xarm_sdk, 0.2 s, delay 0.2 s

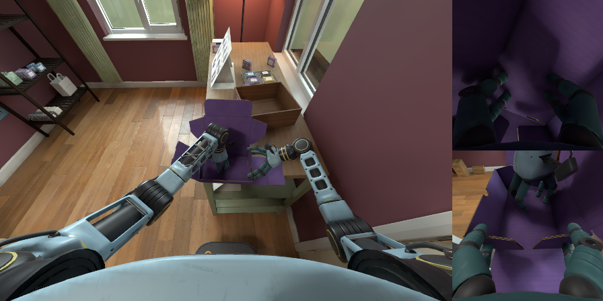R 473 -115 888, 5 82 -57, 100 -6 0, 112, tips 19 -69 129, 19 69 129, -19 67 130, -19 -68 129. L 497 34 837, 0 1 -100, -89 -45 0, 59, tips 18 37 131, 19 -38 131, -19 -36 131, -19 37 131. Base. Head 0 54. Camera 122 -2 1477, 58 0 -81, 0 -100 0
right.set_servo_cartesian([473.4, -114.7, 887.7, -179.8, -55.1, 86.5])
right.set_gripper_position(850)
right.move_thumb(18.7, -69.0, 128.9)
right.move_index(18.6, 68.9, 129.0)
right.move_middle(-18.6, 67.3, 129.7)
right.move_ring(-18.6, -68.3, 129.2)
left.set_servo_cartesian([497.5, 34.1, 837.0, -179.9, 0.4, -63.0])
left.set_gripper_position(447)
left.move_thumb(18.5, 37.2, 130.5)
left.move_index(18.6, -37.8, 130.9)
left.move_middle(-18.6, -36.2, 131.0)
left.move_ring(-18.6, 37.3, 131.1)
base.move(0.0, 0.0, 0.0)
head.move(0.1, 54.5)

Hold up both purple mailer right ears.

right.set_servo_cartesian([475.3, -114.5, 886.0, -179.1, -55.0, 85.9])
right.set_gripper_position(812)
right.move_thumb(18.8, -66.0, 130.9)
right.move_index(18.6, 67.0, 130.6)
right.move_middle(-18.6, 66.6, 130.0)
right.move_ring(-18.6, -66.7, 131.0)
left.set_servo_cartesian([496.8, 35.8, 827.7, -180.0, 0.3, -63.0])
left.set_gripper_position(457)
left.move_thumb(18.5, 37.1, 131.5)
left.move_index(18.6, -39.1, 131.9)
left.move_middle(-18.6, -38.2, 131.1)
left.move_ring(-18.6, 38.0, 131.9)
base.move(-0.1, 0.0, 0.0)
